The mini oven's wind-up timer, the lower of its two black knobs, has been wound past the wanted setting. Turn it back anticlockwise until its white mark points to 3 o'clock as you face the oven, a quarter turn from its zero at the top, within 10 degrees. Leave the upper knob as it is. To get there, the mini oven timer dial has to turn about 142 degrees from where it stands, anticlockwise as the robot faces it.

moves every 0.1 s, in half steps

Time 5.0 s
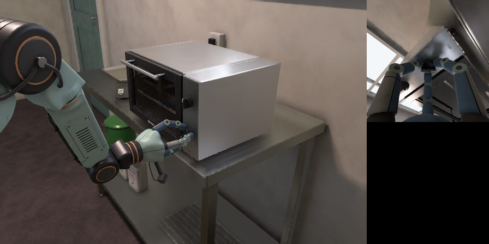C526 R505602435582500557445526579027t500480648i519511648m481511648e442527358

Rt500516491i480488488m521488487
Rt500518489i478487485m524486485
Rt500519490i477487485m524486485
Rt500519490i477486485m525486485
Rm526486484
hold
Rt500521489i475486484m527485483
Rt500523487i472484481m530484480
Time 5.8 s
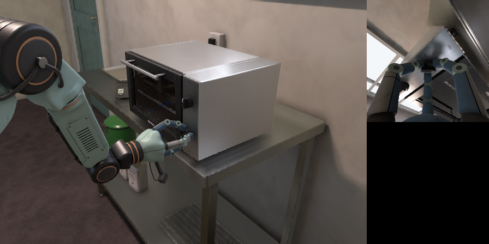C526 R506602435582500557445526579023t500482646i517510646m482510646e442527358

R499500498493500495500t500527484i468481476m534481475
R500500500482500487500
R498498501468500476500
R498498501454498467500m536483475
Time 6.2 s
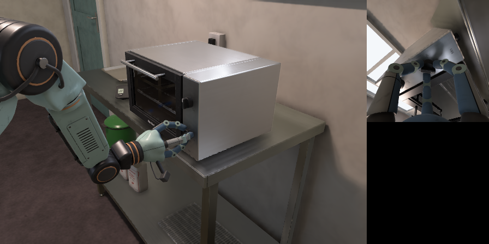C526 R506602435582500557449546573023t500482646i515512646m480508646e442527358

R498496501441498460500
R498496501432500452500i472478477m537485475
R496496502429500449500
R496496502429500449500i474476477m538487475
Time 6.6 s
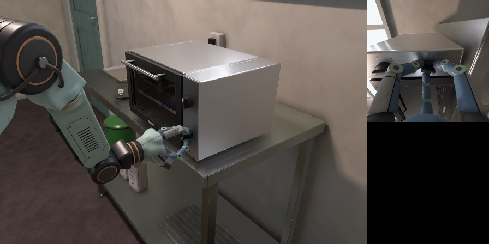C526 R506602435582500558473588538023t500482646i514513645m480507646e442527358

R496496502426500448500
R496498502426500448500
R496498502426500448500i474475477m538488475
R497498504426498448500
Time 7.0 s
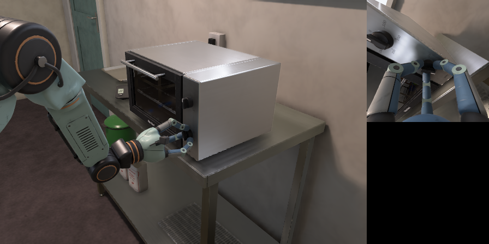C526 R506601435582500557510598485023t500482646i514513646m480508646e442526358

R497500504429498449500
R497500504428498447500t499527484i474474477
R497500504432500452500
R496502502442500458500t499527484m539488475
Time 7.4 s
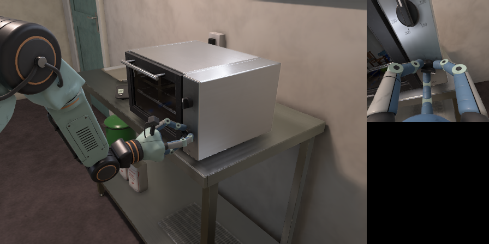C526 R505601436582500557541569441023t500482646i515512646m480508646e442526358

R498502501458498470500
R498502501469498480500
R498500501482500487500
R498500501493500495500
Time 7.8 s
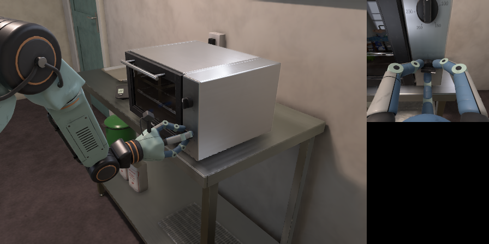C526 R505601436582500557549551430023t500482646i516511646m482510646e442527358

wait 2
Rt499520490i479482485m528488484
Rt500506498i493494497m509497497
Rt500499500i501500500m499501500
Rt500497500i502501500m498502500
R501500502t500494499i504502499m496503499
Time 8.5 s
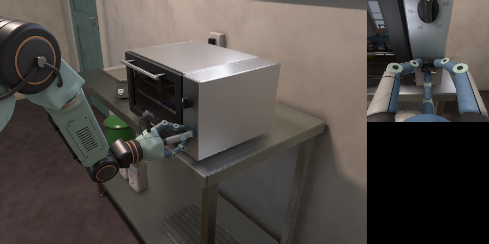C526 R505601436582500558550551429029t500479647i518513646m479512647e442526358

Rt500480499i516508499m485509499
Rt500475500i526513499m480512500
Rt500482500i518509500m485509500
Ri508504500
